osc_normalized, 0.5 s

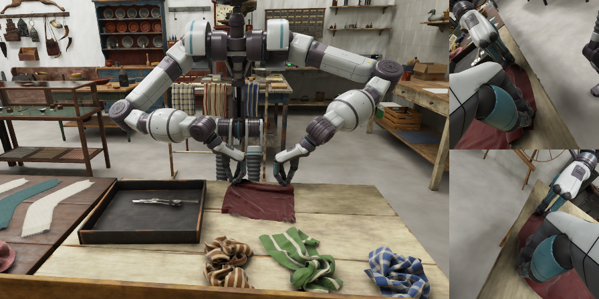R 452 15 838, 0 0 -100, -1 100 0, 0, tips 18 50 153, 30 64 155, 6 64 154. L 456 229 838, 0 0 -100, 0 100 0, 0, tips 21 -50 154, 31 -60 154, 6 -62 156. Base. Camera 1575 115 1402, -93 -11 -36, -11 99 -2

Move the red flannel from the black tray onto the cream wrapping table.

[-0.055, -0.002, -0.050, 0.000, 0.000, 0.000, 1.00, 0.000, 0.000, 0.000, 0.000, 0.000, 0.000, 0.000, 0.000, 0.000, -0.056, 0.000, -0.055, 0.000, 0.000, 0.000, 1.00, 0.000, 0.000, 0.000, 0.000, 0.000, 0.000, 0.000, 0.000, 0.000, 0.000, 0.000, 0.000]
